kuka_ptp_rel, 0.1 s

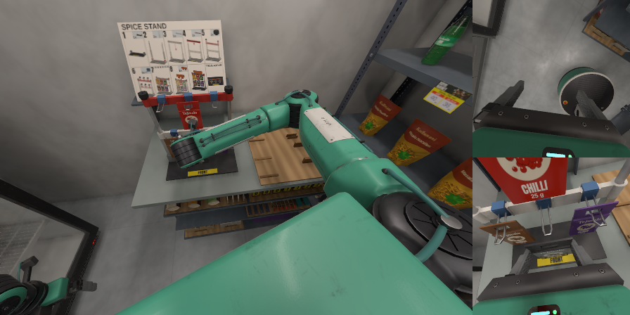R joints 83 26 -98 115 37 -97 107, 598 -81 1013, 67 -21 -71, -29 -96 0, 75. L joints 64 86 -104 124 63 -59 46, 343 439 823, 0 0 -100, 0 -100 0, 110. Torso joints 699. Base. Head -26 49. Camera 125 -32 1487, 59 -29 -75, -43 -90 0

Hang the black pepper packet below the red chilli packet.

R: PTP_REL {A1 0.00, A2 0.22, A3 0.13, A4 -0.73, A5 -0.05, A6 0.67, A7 -0.69}
R: GRIP(72.4)
